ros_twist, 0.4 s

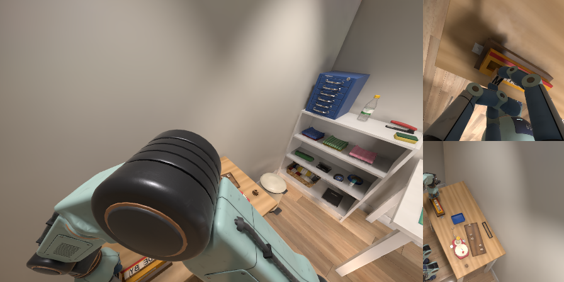R 315 351 103, 0 -1 -100, -1 -100 1, 27, tips 0 29 102, 16 8 149, -16 8 149. Base. Camera 48 161 707, 68 -46 -57, -56 -83 0

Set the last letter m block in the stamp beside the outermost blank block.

twist: {linear: {x: -0.001, y: -0.006, z: -0.045}, angular: {x: 0.04, y: -0.01, z: 0.08}}
gripper: {position: 0.012}
thumb: {thumb_x: 0.000, thumb_y: 0.000, thumb_z: 0.000}
index: {index_x: 0.000, index_y: 0.000, index_z: 0.000}
middle: {middle_x: 0.000, middle_y: 0.000, middle_z: 0.000}
cmd_vel: {linear: {x: 0.000, y: 0.000}, angular: {z: 0.000}}
